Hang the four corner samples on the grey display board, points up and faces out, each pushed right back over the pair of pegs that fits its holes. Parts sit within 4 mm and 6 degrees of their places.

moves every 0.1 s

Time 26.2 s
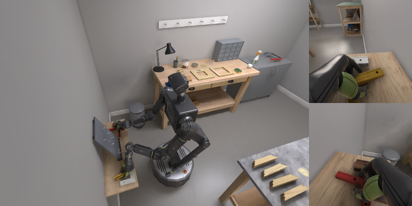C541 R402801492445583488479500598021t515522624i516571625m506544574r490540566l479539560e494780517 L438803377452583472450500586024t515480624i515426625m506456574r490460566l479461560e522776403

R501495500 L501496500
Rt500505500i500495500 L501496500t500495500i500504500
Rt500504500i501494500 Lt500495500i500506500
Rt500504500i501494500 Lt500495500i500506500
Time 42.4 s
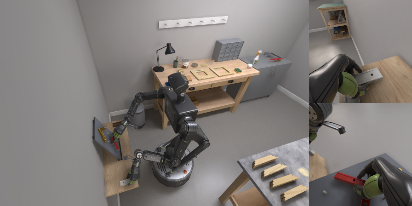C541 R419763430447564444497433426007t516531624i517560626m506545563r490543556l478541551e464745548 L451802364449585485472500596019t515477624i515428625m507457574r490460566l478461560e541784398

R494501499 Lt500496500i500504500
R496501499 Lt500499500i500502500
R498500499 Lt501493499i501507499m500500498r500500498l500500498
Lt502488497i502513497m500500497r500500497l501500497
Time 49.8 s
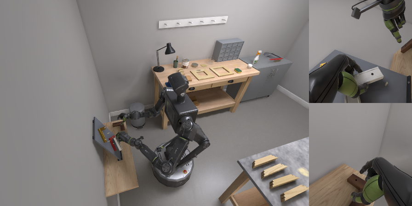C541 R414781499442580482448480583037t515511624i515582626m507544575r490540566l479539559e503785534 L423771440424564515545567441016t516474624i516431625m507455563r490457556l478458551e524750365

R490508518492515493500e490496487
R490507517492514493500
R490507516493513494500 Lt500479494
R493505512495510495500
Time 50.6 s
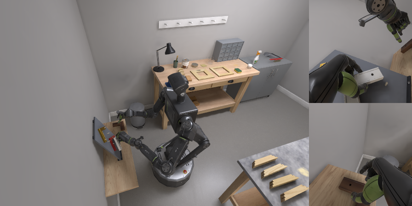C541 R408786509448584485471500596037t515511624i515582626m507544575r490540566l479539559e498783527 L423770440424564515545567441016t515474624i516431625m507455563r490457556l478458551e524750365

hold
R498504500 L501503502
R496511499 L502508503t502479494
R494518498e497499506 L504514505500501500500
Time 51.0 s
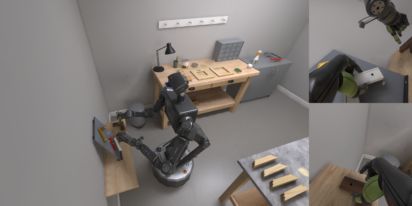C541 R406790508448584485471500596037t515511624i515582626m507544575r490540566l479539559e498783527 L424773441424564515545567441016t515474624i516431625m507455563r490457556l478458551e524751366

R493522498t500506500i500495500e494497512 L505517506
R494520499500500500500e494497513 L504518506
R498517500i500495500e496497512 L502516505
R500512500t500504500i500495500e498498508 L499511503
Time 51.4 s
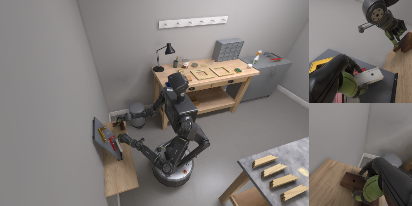C541 R404799508449584485471500596029t515517624i515576626m507544575r490540566l479539559e496782532 L425781443425564516544567440016t515474624i516431625m507455563r490457556l478458551e527758370

R501507500t500504500i500495500 L497506500
R501502500t500504500i500495500 L495503499
Rt500504500i500499500 L494502498
Rt500504499i500495499m500500499 L493502498
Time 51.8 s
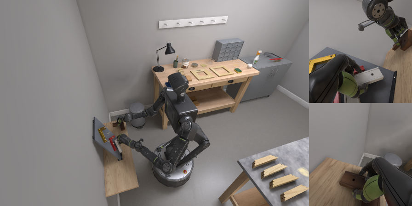C541 R404800508448584485471500596025t515519625i515574626m507544575r490540566l479539559e497782533 L422783442425564516544567440016t515474624i516431625m507455563r490457556l478458551e526760372

Rt500512498i501487497m500500497r500500498l500500498 L494501498
Rt501519495i502479494r500500497 L496500499
Rt502521495i503478494m500500497r500500497l500500497 L498499499
Rt502522495m500500497r500500497 Lt503479494
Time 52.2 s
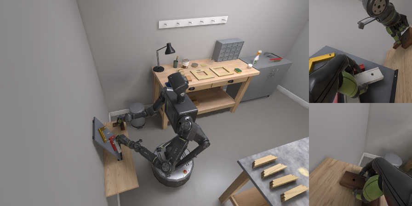C541 R404800508449584485471500596022t515521624i515572625m507544571r490540563l479540557e497782533 L420784442425564515544567440016t515474624i516431625m507455563r490457556l478458551e525760373

Rm500500497r500500497l501501498
R501494500m500500497r500500497l501501498 L501499500
R501489500m500500497r500500497l500501498
R500482500
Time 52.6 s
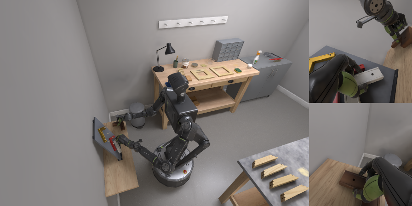C541 R404797508449584485471500596022t515521624i516572625m507544567r490540560l479541554e496782533 L420784442424564515544567440016t516474624i516431625m507455563r490457556l478458551e525760373

R500478501m500500497r500501497l500500498
R500480500
R501486500m500500497l500501498
R501492500
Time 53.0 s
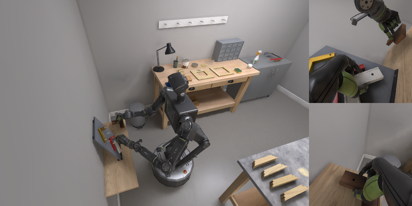C541 R404790508449584485471500596022t515521624i516572625m507544564r490541557l478541552e494780532 L420784442425564515544567440016t516474624i516431625m507455563r490457556l478458551e525760373

Rm500501498r500501499l500501499
hold
hold
R503496498501498501500r499501499l500500499 L499499500
R506494494503495502500 L497500499
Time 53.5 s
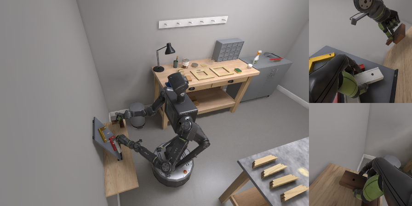C541 R404790508448584485470499595023t515521624i516572625m507545563r490542556l478542551e494780533 L420784442425564515544567440016t516474624i516431625m507455563r490457556l478458551e525760373

R510491490505491504500 L495500499
R513488487507488506500 L494501498
R515486484508487507500 L493502497
R515485482509486507500e504501514 L493502498
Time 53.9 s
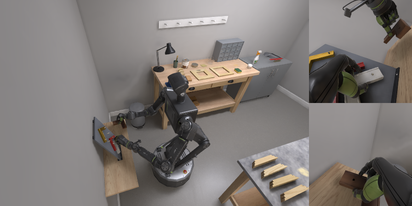C541 R409785502444582484456487589023t515521624i516572625m507545563r490542556l478542551e497782536 L417785441425564516544567440016t516474624i516431625m507455563r490457556l478458551e524761374

R515486483509485507500 L495501498
R513486483508485507500 L494502498t501483496i501516496
R512486482508485507500 Lt500494499i500505499
R512487482509485507500 L496502498t500501500i500499500
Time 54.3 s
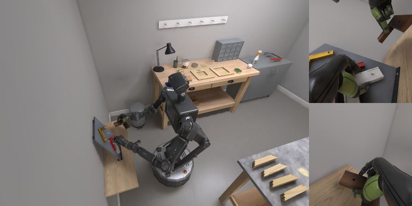C541 R415779494439578482440470574023t515521624i516572625m507545563r490542556l478542551e498781542 L416785441425564516544567440017t517475625i516431625m507455563r490457556l478458551e523761375

R511487482509485507500 L499501498t499503500i500497500
R511486482508485507500 L500501499t499505500i500495500
R511485482508485507500e495494512 L501500499t498507500i500494500m500501505r500502503l500502504
R510485482509485507500e493493512 L502499499t498507500i500493500m500502507r500502506l500501503
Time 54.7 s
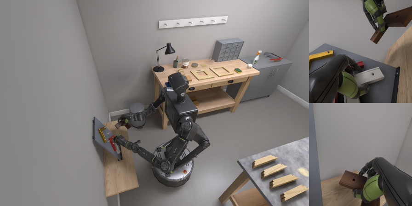C541 R419773486436574479429454554023t515521624i516572625m507545563r490542556l478542551e498780547 L416785441425564516544567440022t517479624i516427625m507456564r490458557l478459551e523761375

R509485481509485507500e493493510 L504498500t497506500i499494500m500502508r500501504l501502506
R508485481508485507500e493493508 L508497502m500500506r500500502
R507485481508485508500t503522495r500501500e492492508 L514495504t499500500m500499504r500500502l500500503
R507485480508485508500e491491507 L520492505t501498500i500501500m500499503l500500502
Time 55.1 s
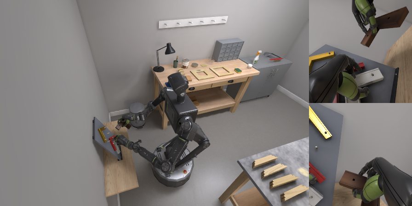C541 R422767477434570474425440530023t515521624i516572625m507545563r490542556l478542551e495777551 L419784441425564515544567440030t514484624i515421625m507457572r490459561l479461557e525761373

R506485480509485507500e489490506 L526489500i500503500r500500502l500500502
R504485479509485507500e487490505 L529488493r500500502
R503485479508485507500e486489505 L527490480t500499500r500500502
R502485479508485507500e486487504 L524491469i500501500r500500502
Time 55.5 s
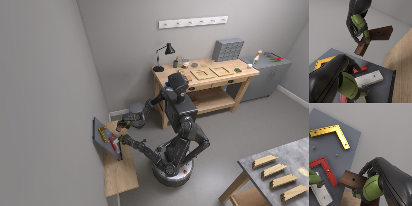C541 R424762469433567469428431508023t516521624i516572625m507545563r490543556l478542551e489773553 L429780440424564515544567440027t515482624i515424625m507457574r490459564l478461559e533758365

R501485479509485507500e485486503 L521493459
R500485479509485507500e484485503 L518495454r500501501
R499485478508485507500e483484502 L516496451r500501501
R498485478508485507500e482482500 L516496451
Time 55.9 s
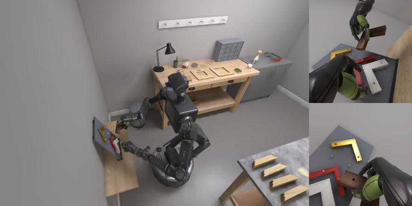C541 R424756459433565463437425482023t516521624i516572625m507545563r490543556l478542551e483766554 L438778421425564516544567440026t515482624i515424625m507457574r490460566l478461559e548753356

R497485479508485507500e481481500 L516497451
R496485478509485507500 L515496452
R495485478509485507500 L515496454
R495484478508485507500 L514497458
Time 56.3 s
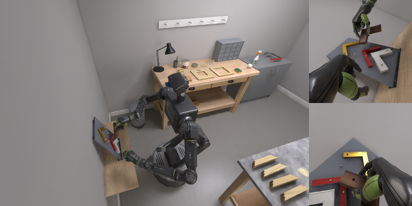C541 R422749447436563457453423456023t517521624i516572625m507545563r490543556l478542551e474757553 L445776397425564516544567440026t515482624i515424625m507457574r490460566l478461559e561749352

R494485478508485507500 L511497469
R493485477508485507500 L507498481499500500500
R493485477509485507500 L503498491
R493484477509485507500 L501499497
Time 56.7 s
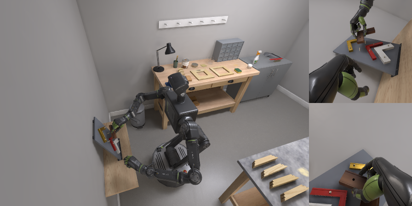C541 R419744438439563452471425440023t517521624i516572625m507545563r490543556l478542551e465745550 L448776387425564516544567440026t515482624i515424625m507457574r490460566l478461559e566747350

R493485478508485507500
R493486480507486506500
R495489486505490505500
R497492492503494503500
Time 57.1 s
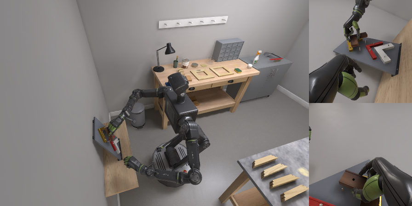C541 R415738428443563447492432427023t517521625i516572625m507545563r490543556l478542551e459730546 L448776386425564515544567440026t515482624i515424625m507457574r490460566l478461559e566747350

R499496496502497501500t500522494
R500497499
hold
hold
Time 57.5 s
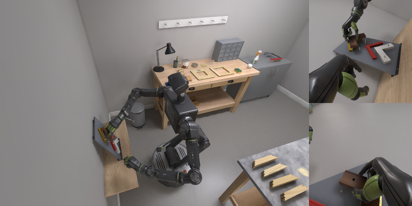C541 R415737426444564447495433426023t516521624i516572625m507545563r490543556l478542551e458727545 L448776386425564515544567440026t515482624i515424625m507457574r490460566l478461559e566747350

hold
hold
L501498502
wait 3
R502502502500500501500
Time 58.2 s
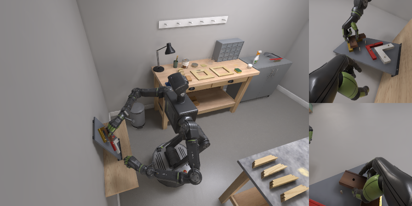C541 R415737426444564447496433426023t516521624i516572625m507545563r490543556l478542551e458727545 L448776387425564515544567440026t515482624i515424625m507457574r490460566l478461559e566747350

R504507503
R506513504500499501500
R507517504500499502500
R505517503
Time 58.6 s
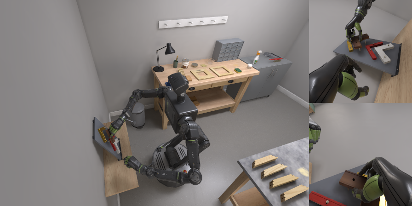C541 R417743427444563446498434425023t516521624i516572625m507545563r490543556l478542551e459733546 L448776387425564515544567440026t515482624i515424625m507457574r490460566l478461559e566747350

R503515502501500501500
R499509501
R496505500
R494502499
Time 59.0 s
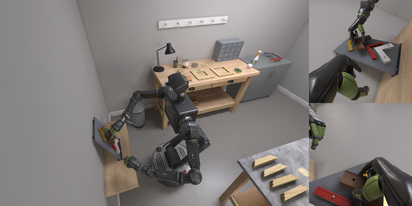C541 R416748427443563447498434425023t516521624i516572625m507545563r490543556l478542551e460736545 L448776387425564515544567440026t515482624i515424625m507457574r490460566l478461559e566747350

R494502499
R494501499
R495501500
R496500500
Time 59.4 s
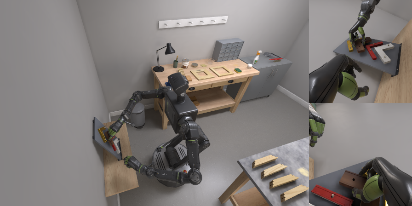C541 R413749426443563447498434425023t516521624i516572625m507545563r490543556l478542551e460736544 L448776387425564515544567440026t515482624i515424625m507457574r490460566l478461559e566747350

R497500501
R499499501
hold
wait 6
R500499501
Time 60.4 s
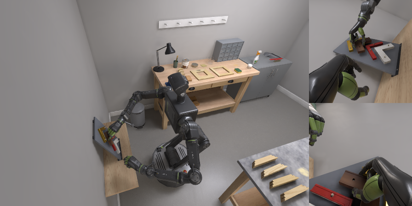C541 R412749426443563447498434425023t516521624i516572625m507545563r490543556l478542551e460736543 L448776387425564515544567440026t515482624i515424625m507457574r490460566l478461559e566747350

R498500501
R495501500
R493501499
R493501499
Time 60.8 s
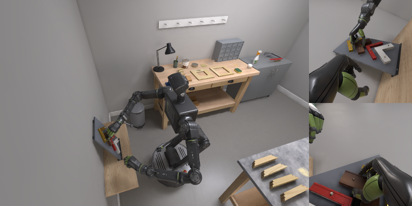C541 R410750425443563447498434425023t516521624i516572625m507545563r490543556l478542551e459736542 L448776387425564515544567440026t515482624i515424625m507457574r490460566l478461559e566747350

R493501499
R495501499
R494502500t499517496i501484496
Rt499506499i500495499
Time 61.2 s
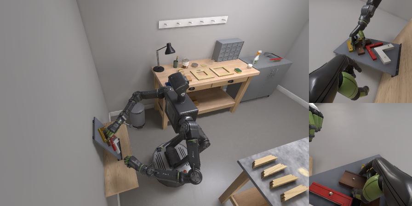C541 R409751425444563446499434425023t517520624i516571625m507545563r490543556l478542551e459735541 L448776387425564515544567440026t515482624i515424625m507457574r490460566l478461559e566747350

R496502501t500499500i500501500
R497501502t500497500i500504500
R500500502t500496500i500504500
R502498503t499497500
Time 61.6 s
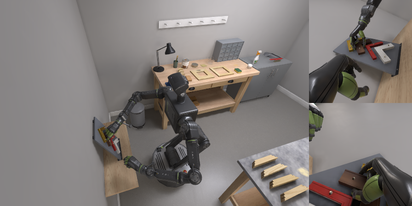C541 R408751425443563447498434425028t517517624i516575625m507545563r490543556l478542551e459735541 L448776387425564515544567440026t515482624i515424625m507457574r490460566l478461559e566747350

R503498503
R505497503
R507497503m500499505r500498503l501498504
R511495504t499500500m500499506r500497504l500499503e501499506
